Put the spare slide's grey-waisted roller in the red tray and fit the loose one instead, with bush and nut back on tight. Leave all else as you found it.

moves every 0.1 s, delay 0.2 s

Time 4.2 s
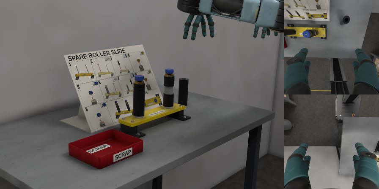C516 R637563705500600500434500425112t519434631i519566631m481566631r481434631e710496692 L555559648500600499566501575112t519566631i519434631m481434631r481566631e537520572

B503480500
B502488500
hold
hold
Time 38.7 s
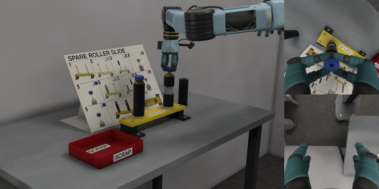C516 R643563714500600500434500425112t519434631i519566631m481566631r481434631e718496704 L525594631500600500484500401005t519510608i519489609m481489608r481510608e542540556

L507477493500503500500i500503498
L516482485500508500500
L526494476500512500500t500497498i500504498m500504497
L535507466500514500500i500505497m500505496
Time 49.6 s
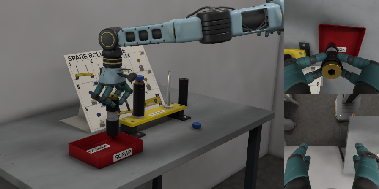C516 R642562713500600500434500425112t519434631i519566631m481566631r481434631e718497704 L476609554500600500438500422019t519518608i519482608m481483608r481518608e548539534

L502523499t500496497i500507496m500507495r500493496
L502513499t500498499i500502499m500502499r500498499
Lt500501500i500499500m500499500r500501500
Lt500503500i500497500m500497500r500503500
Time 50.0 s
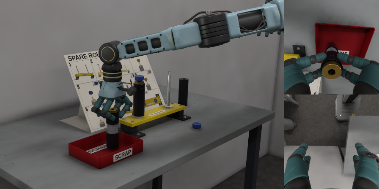C516 R642563713500600500434500425112t519434631i519566631m481566631r481434631e718497704 L476618553500600500438500422019t519518608i519482608m481482608r481518608e548542536

Lt500505500i500496500m500495500r500505500
Lt500507501i500493501m500493501r500507501
Lt500507503i500494502m500494502r500507502
Lt500503502i500496502m500497502r500504502
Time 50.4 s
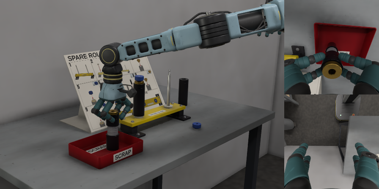C516 R643563713500600500434500425112t519434631i519566631m481566631r481434631e718497704 L476619553500600500438500422029t519523608i519478609m481477609r481523608e548542536

Lm500499501r500501501
hold
L502498500
L501492500
L501486500
L501482500
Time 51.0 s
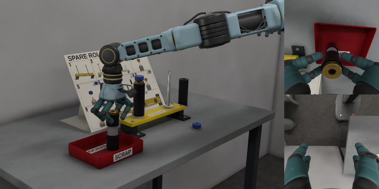C516 R643563713500600500434500425112t519434631i519566631m481566631r481434631e718497704 L476618553500600500438500422036t519526610i519474610m481474610r481526610e548542536

L502483500t500496499i500504499m500504499r500496499
L501487500
hold
L501497500t500496499i500504499m500504499r500496499
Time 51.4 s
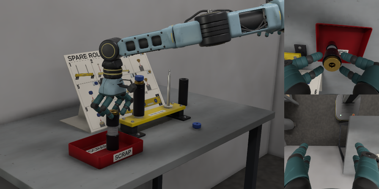C516 R643563713500600500434500425112t519434631i519566631m481566631r481434631e718497704 L476614553500600500438500422035t519525610i519474610m481475610r481525610e548540534

Lt500497499i500504498m500504498r500496498
Lt500499500i500501500m500501500r500499500
Lt500497499i500505498m500505498r500495498
Lt500500501i500501501m500500501r500500501
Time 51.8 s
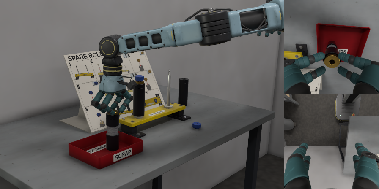C516 R643563713500600500434500425112t519434631i519566631m481566631r481434631e718497704 L476612553500600500438500422021t519519608i519481608m481481608r481519608e548540534

hold
Lt500496501i500504501m500504501r500496501
Lt500495500i500505500
L502500500t500495500i500505500m500505500r500495500
Lt500500499i500505500m500505500r500495500
L502501500t500499499i500502499m500502499r500498499
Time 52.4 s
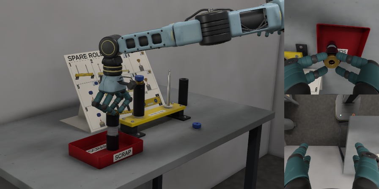C516 R643563713500600500434500425112t519434631i519566631m481566631r481434631e718497704 L476612553500600500438500422015t519516609i519485609m481484609r481516609e548540534

Lt500496497i500504496m500504496r500496496
Lt500494496i500507494m500506494r500493494
Lt500495497i500506495m500506495
Li500505497m500505497r500495497
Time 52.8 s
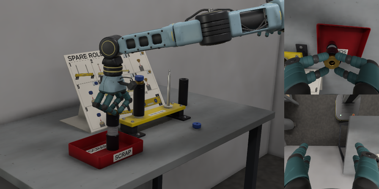C516 R643563713500600500434500425112t519434631i519566631m481566631r481434631e718497704 L476613553500600500438500422009t519513607i519488607m481488607r481513607e548540534

hold
L501498500
L501491500
L502481500
L504467504
L508457510
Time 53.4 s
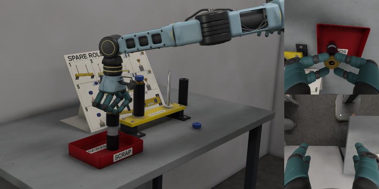C516 R642563713500600500434500425112t519434631i519566631m481566631r481434631e718497704 L476611553500600500438500422009t519513607i519488608m481488607r481512607e549539534

L515455524i500506496r500495497
L522457539t500496498i500507495m500507496r500493496
L528461551t500495497i500508494m500508495r500492495
L531463556i500509494
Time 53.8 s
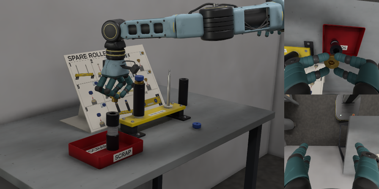C516 R643562713500600500434500425112t519434631i519566631m481566631r481434631e718496704 L478599558499600500438500422009t519513607i519488608m481488607r481512607e550536531

L532467559m500508494
L534471561r500492494
L535478563
L536485565e489499523
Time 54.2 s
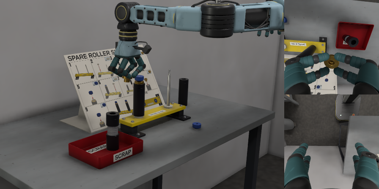C516 R643563713500600500434500425112t519434631i519566631m481566631r481434631e718496704 L487587576499600500438499422009t519513607i519488608m481488608r481512607e550534530

L536492566e488499528
L536496566e487500533
L536498566e488502536
L536499566e489502539
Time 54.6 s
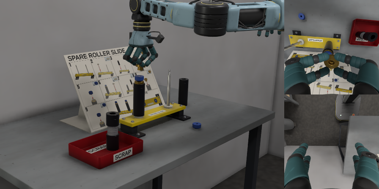C516 R643563714500600500434500425112t519434631i519566631m481566631r481434631e718496704 L500583601499600499438499422009t519513607i519488608m481488608r481512607e546534539

L537499566
L537499565
L536499565
L536500565
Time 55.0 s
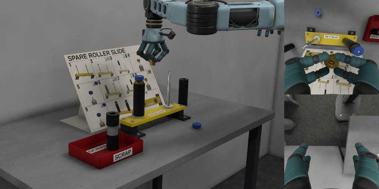C516 R643563714500600500434500425112t519434631i519566631m481566631r481434631e718496704 L510583620500600499438499422009t519513607i519488608m481488608r481512607e543534549

L536503565
L536507564
L535514563
L534520561
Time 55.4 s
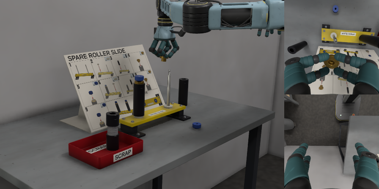C516 R643563714500600500434500425112t519434631i519566631m481566631r481434631e718496704 L522584645500600499438499422009t519513607i519488608m481488608r481512607e541535571

L533525560
L533528559
L531528556
L529527551
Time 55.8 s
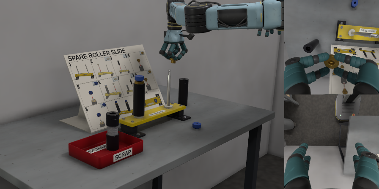C516 R643563714500600500434500425112t519434631i519566631m481566631r481434631e718496704 L531590663500600499438499422009t519513607i519488608m481488608r481512607e545537586

L524522543
L519518533
L511511519
hold
